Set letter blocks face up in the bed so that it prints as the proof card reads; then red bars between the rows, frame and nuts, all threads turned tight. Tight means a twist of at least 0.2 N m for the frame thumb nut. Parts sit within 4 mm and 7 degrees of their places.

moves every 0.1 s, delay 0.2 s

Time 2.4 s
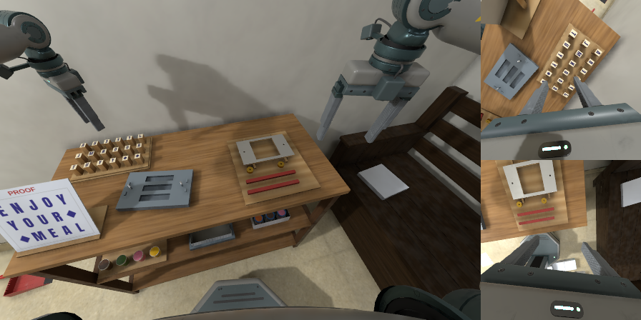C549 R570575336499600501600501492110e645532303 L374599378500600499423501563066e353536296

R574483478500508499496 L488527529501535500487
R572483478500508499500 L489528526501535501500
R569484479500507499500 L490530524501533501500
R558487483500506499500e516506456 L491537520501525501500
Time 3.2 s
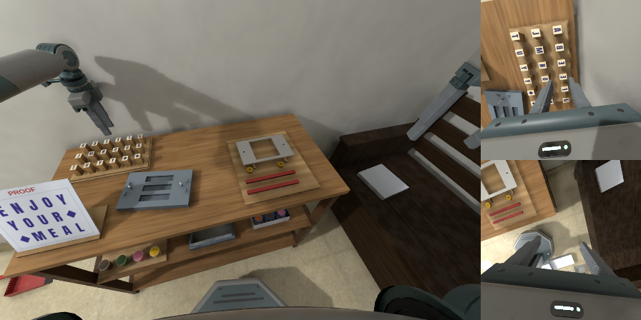C549 R610567325499600501597501478102e662538269 L367621394500600499474501597041e363547310

L499513500
hold
hold
L500499499
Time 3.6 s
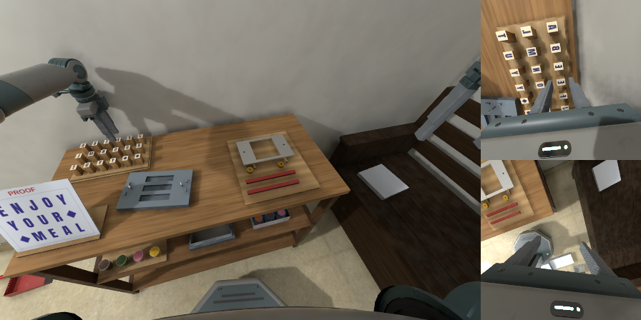C549 R611567325500600500597500477102e662538268 L367628395500600499474501597041e364550310

hold
hold
hold
R499498498 L501498499
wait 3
R500499499
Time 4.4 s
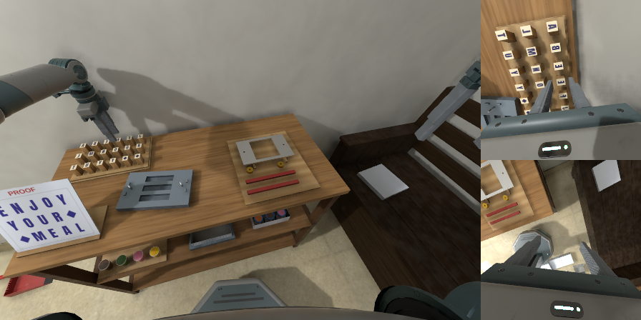C549 R611566325500600500597500477102e662538268 L367628395500600500474501597041e364550310

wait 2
L500508498501500500497
L500517498501500500493
L500524498
L500524498
L500516499
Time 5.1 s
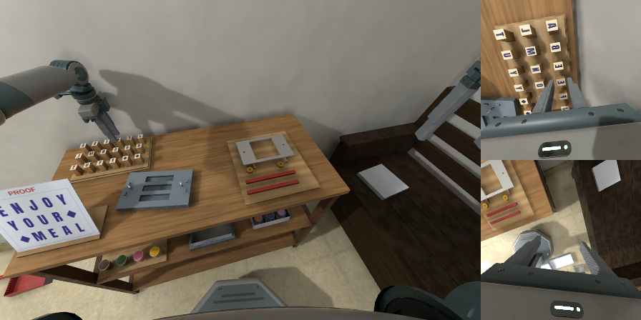C549 R611566325500600500597500477102e662538268 L367631395500600500474500597034e363552310

hold
L499502499
L499500499500500501481
hold
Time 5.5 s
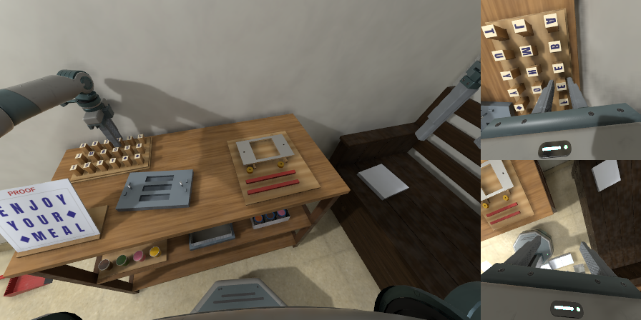C549 R611566325500600500597500477102e662538268 L367636394500600500474500597034e364554310

hold
hold
hold
L500499499500500500490
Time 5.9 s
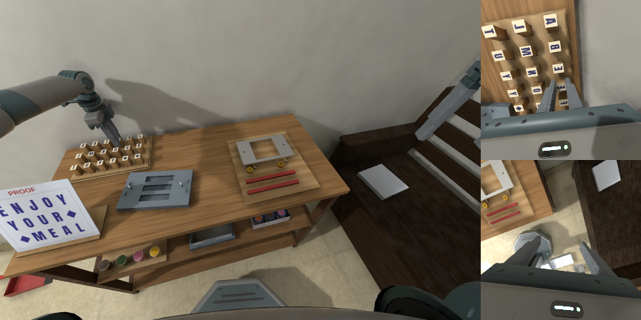C549 R611566325500600500597500477102e662538268 L367636395499600500474500597023e364554310

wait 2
L500486499
L500472498e499485500
L502458497e498478498
L507454493e496477496
L520459484501502500500e488479486
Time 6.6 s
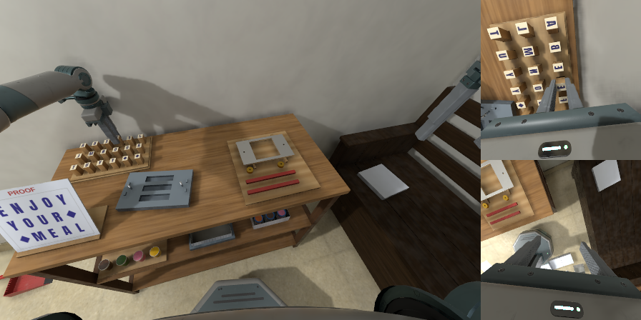C549 R611566325500600500597500477102e662538268 L367629394499600500474500597023e363550309

L534468474502504500500e482484480
L548480463503505500500e479487476
L558490456503505500500
L564496451503506499500
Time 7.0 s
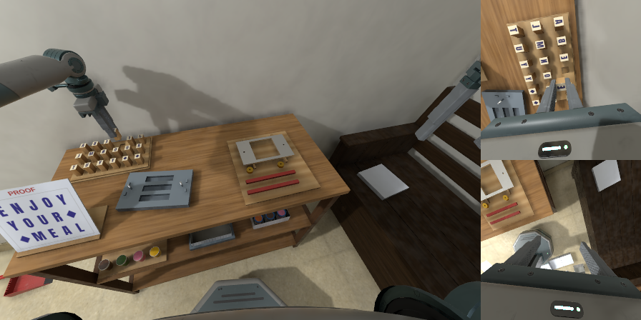C549 R611566325500600500597500477102e662538268 L376618388498600503477497597023e358544303

L567500449502506499500
L568500449502506499500
L568501449502506500500e497497496
L568501449503506500500e502495502
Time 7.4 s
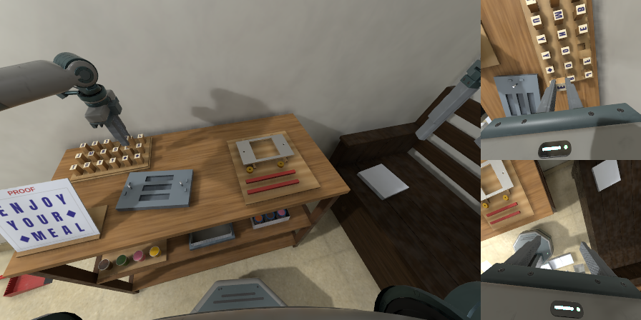C549 R611566325500600500597500477102e662538268 L397617373498600507484493598023e352543297

L566502450503506500500
L560506454502506499500
L551510462502505499500
L538516473
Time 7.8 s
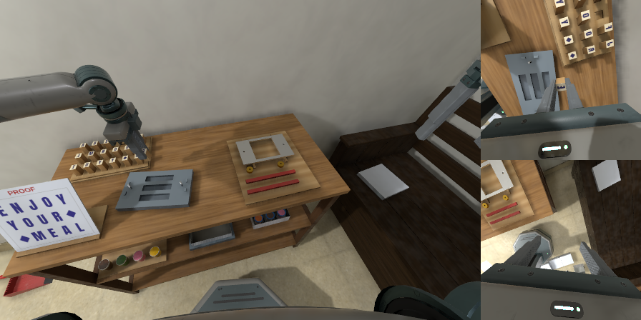C549 R611566325500600500597500477102e662537268 L418618357498599511490489599023e353541298

L525521483
L515525491500501500500
L508524495
L504517497
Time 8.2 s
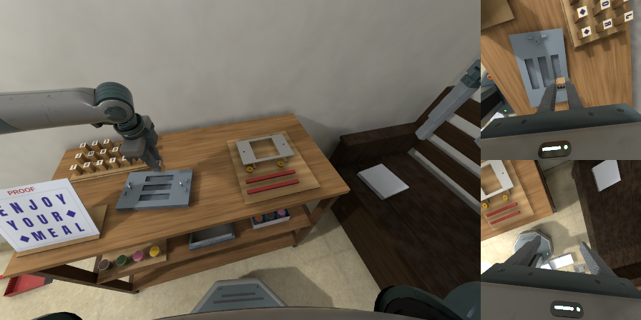C549 R611566325500600500597500477102e662537268 L429624351498599512493488599023e356544302

L501509498
L500503499
hold
hold
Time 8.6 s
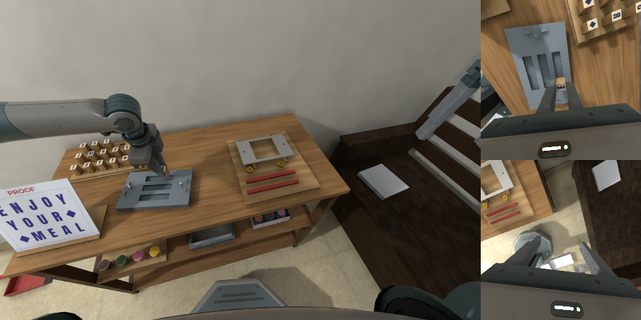C549 R611566325500600500597500477102e662537268 L430628350498599512493488599023e357547303

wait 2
L500500499
L502502499500500499500
L503504499
L504505499
L504505500
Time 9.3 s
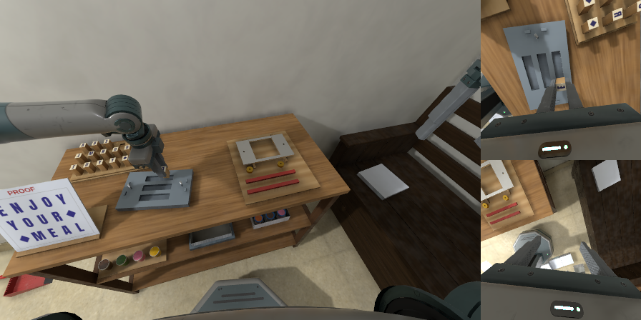C549 R611566325500600500597500477102e662537268 L430629350499599512493488599023e357547303

L503506500
L502506499
L500505498
L500503497
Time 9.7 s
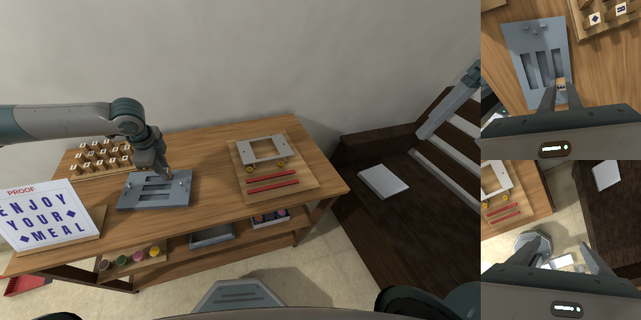C549 R611566325500600500597500477102e662537268 L432631350499599512493488599023e358549304

L499502497498500499500
L499501499495500499500
L499501500492500499500
L500502501490500499500
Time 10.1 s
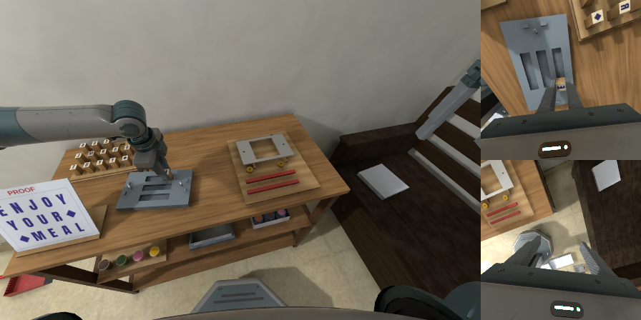C549 R611566325500600500597500477102e662537268 L432632350499599510493490599023e358549304

L500503501492500500500e509499510
L501504500495500500500
L501505500
L501505500
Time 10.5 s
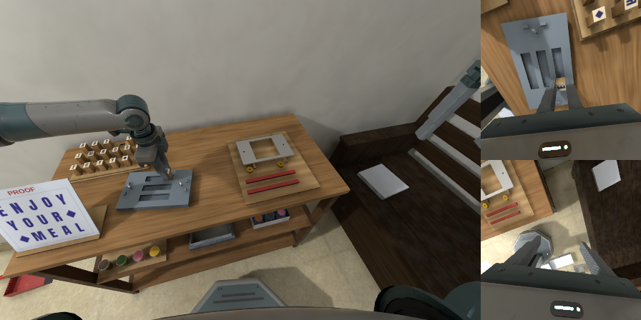C549 R611566325500600500597500477102e662538268 L432634350500600500493500600023e360549307

L501504500
hold
hold
L500500499500500500510
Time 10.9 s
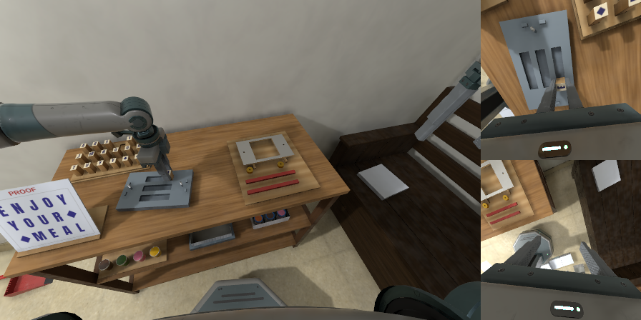C549 R611567325500600501597500477102e662538268 L432635351500600500493500600023e361550308

L500500499500500500506
L500497499
L499485499
L497474500
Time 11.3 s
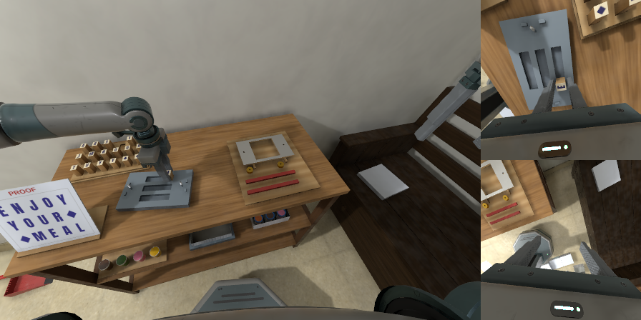C549 R611567325500600500597500477102e662538268 L432636351500600500493500600029e361550308

L488468504501499499500
L475470508500498499500
L455478515500497500500e481489478
L439486521500496500505e480492475
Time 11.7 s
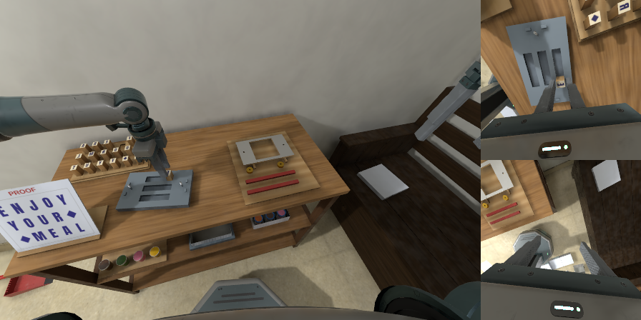C549 R611567325500600500597500477102e662538268 L429627352500600500492500600029e359546305

L428493525500495500500
L423496527500494500500
L421498528500494500500
L421499528501494501503
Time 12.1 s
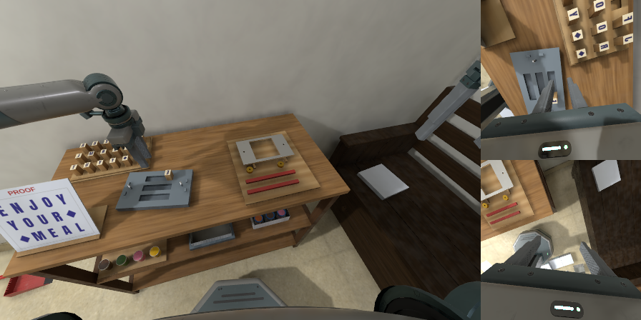C549 R611566325500600500597500477102e662537268 L408623360501600500487500599034e352544296

L420500528501494501500e492501488
L421501528501494501500
L422502527501495501500
R500499499 L428506525501495501503
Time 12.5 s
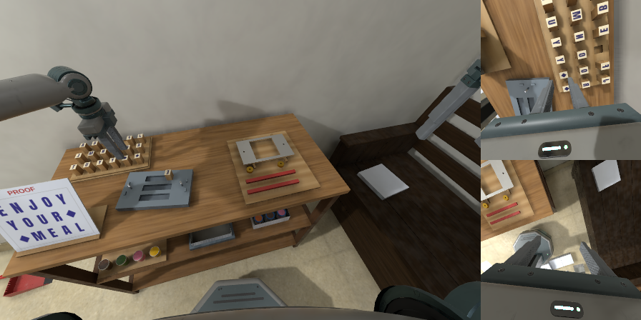C549 R611566325500600501597500477102e662537268 L383623369501600500481501598037e349545292

L443511520501496501500
L460513514501496501500
L477511508
hold
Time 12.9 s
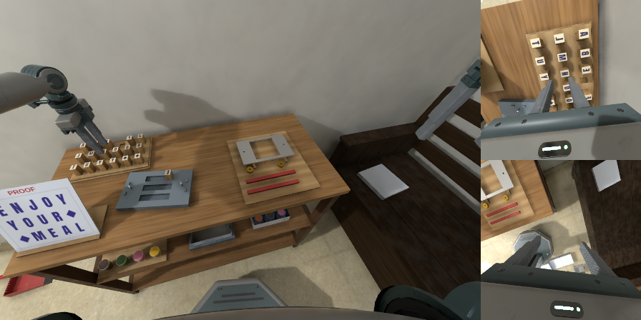C549 R611566325500600500597500477102e662537268 L363626376501600500476501597040e349548292

hold
L499500500500500501500
hold
hold
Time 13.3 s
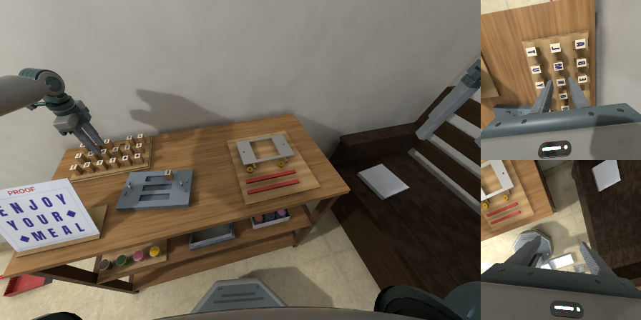C549 R611566325500600500597500477102e662537268 L360628377500600500475500597040e350549293

L501501499
L501508499
L501516499500500500494e502504504
L501521499
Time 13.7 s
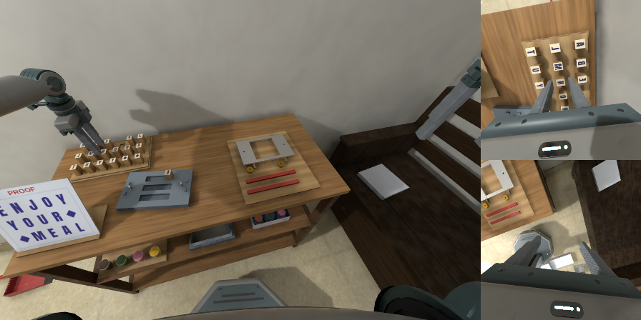C549 R611566325500600500597500477102e662537268 L360629378500600500475500597040e350549293

L501521499
L501515499
hold
hold
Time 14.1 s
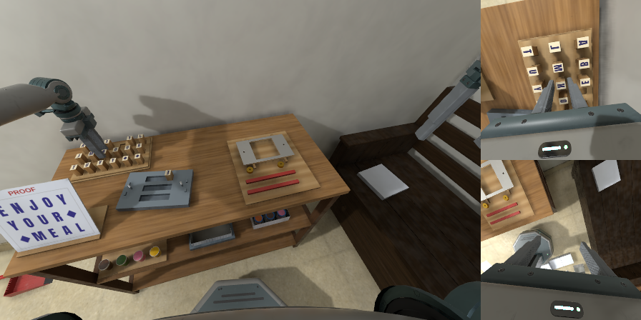C549 R611566325500600500597500477102e662538268 L360636377500600500475500597034e351551294

L500500499501500500481
hold
hold
L500499499500500500500
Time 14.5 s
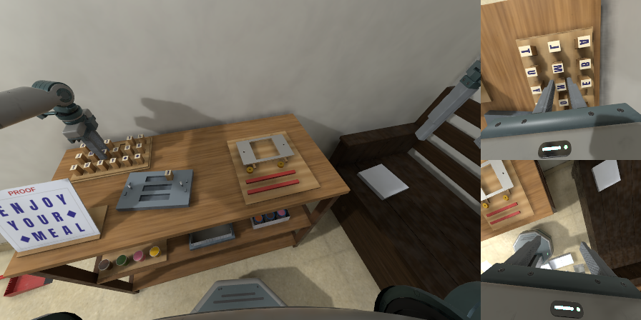C549 R611566325500600500597500477102e662538268 L360636377500600500475500597023e350552294

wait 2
L500484499
L501469499
L504456497
L510453494
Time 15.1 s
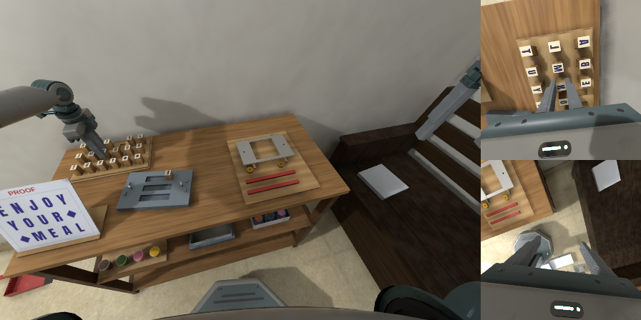C549 R611566325500600500597500477102e662538268 L360633377500600500475500597023e350550294

L527460486501502500500e495481491
L546470479502504500500
L563482471503506501500
L573491466503507500500
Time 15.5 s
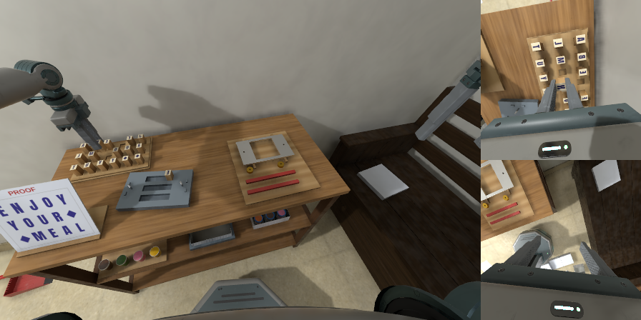C549 R611566325500600500597500477102e662538268 L368620374499600502476498597023e348544290

L579497464504507500500
L581500463503507500500e503498505
L582501463503507500500e506496510
L581502464503507499500e511495517
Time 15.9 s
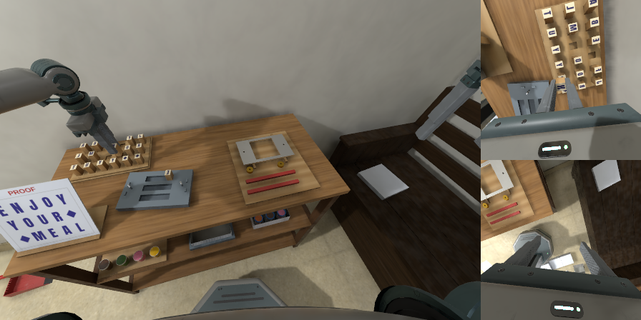C549 R611566325500600500597500477102e662538268 L392617364498600507484493598023e347543288

L575505466503507499500
L566509470503506499500
L549516478
L533522486
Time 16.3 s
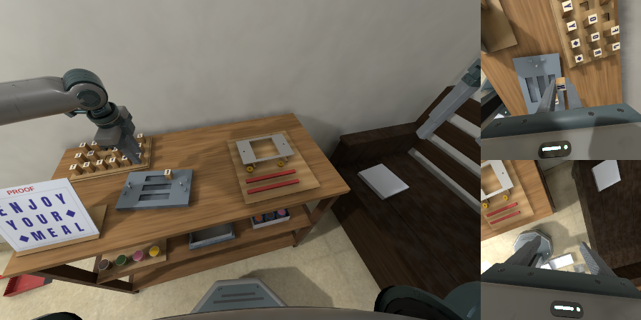C549 R611565325500600500597500477102e662537269 L416618353498599511491489599023e350542294

L518526492
L510526496
L504518498
hold
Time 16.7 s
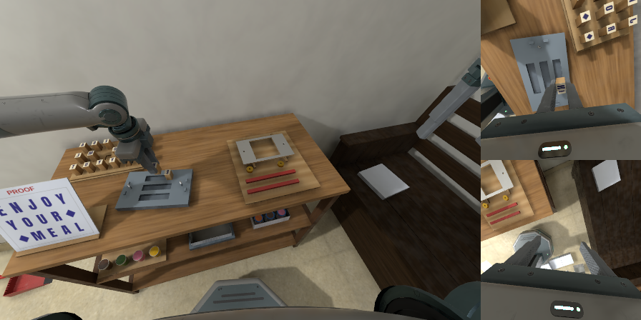C549 R611565325500600500597500477102e662537269 L425626350499599511493489599023e354545299

L500503499
hold
hold
hold
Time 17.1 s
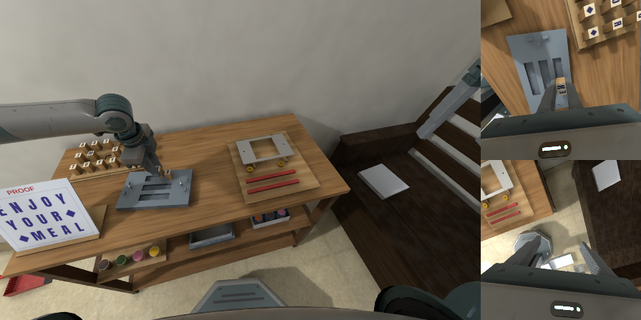C549 R611565325500600500597500477102e662537269 L425628350499599512493488599023e354547299

L500500499
L502502499
L503504499501501501500
L504505499
L504505499
L503506499500500500500
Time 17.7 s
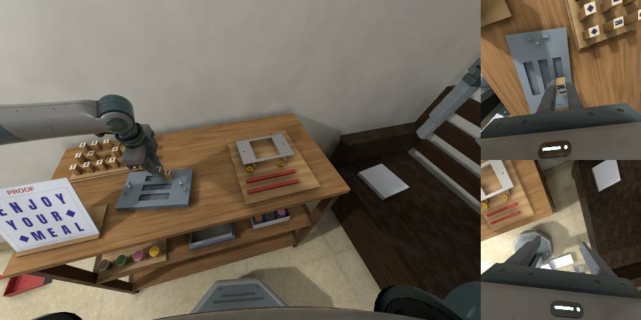C549 R611565325500600500597500477102e662537269 L426629350499599512493488599023e355547300

L501506499
L500505499
L500503498
L500501498498500500500
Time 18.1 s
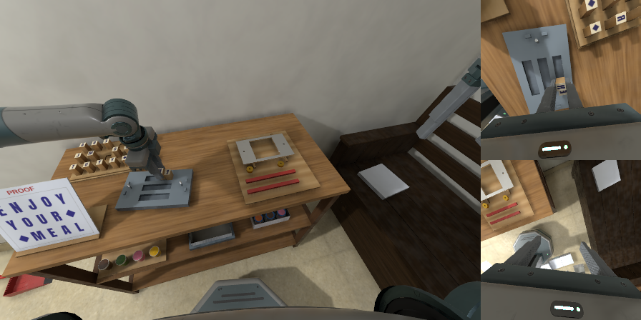C549 R611565325500600500597500477102e662537269 L427632350499599512494488599023e355549301

L499501499495500500500
L499501500492500500500
L499502501490500499500
L500503500492500499500
